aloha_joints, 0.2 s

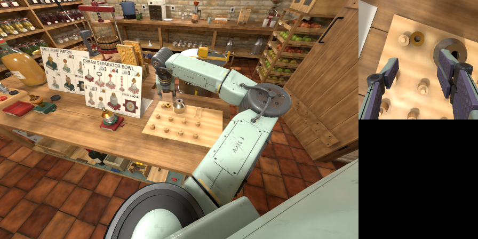R joints 72 105 -83 104 -90 80 52, 766 -176 139, 33 -10 -94, -31 -95 0, 58. Torso joints 589. Base. Head -22 48. Camera 229 -30 556, 62 -25 -74, -38 -93 0
[1.259, 1.828, -1.452, 1.817, -1.569, 1.396, 0.911, 0.49, 0.589, 0.000, 0.000, 0.000, -0.389, 0.838]

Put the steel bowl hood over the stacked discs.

[1.325, 1.812, -1.462, 1.779, -1.576, 1.386, 0.857, 0.49, 0.589, 0.000, 0.000, 0.000, -0.387, 0.838]
